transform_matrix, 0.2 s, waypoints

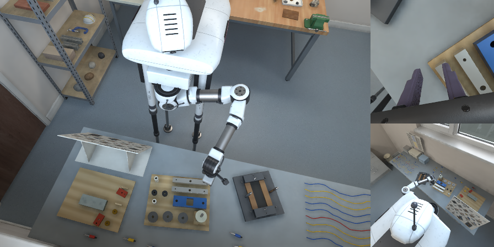R 536 310 100, -2 15 -99, 97 -25 -5, 34. Base. Camera 890 210 1284, -48 -8 -87, -22 97 3
matrix: 0.254 0.967 -0.017 0.536 0.957 -0.249 0.148 0.310 0.139 -0.054 -0.989 0.100; gripper: 0.034
base: 0.000 0.000 0.000

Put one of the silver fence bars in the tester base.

matrix: 0.046 0.999 -0.026 0.549 0.984 -0.041 0.173 0.245 0.171 -0.033 -0.985 0.094
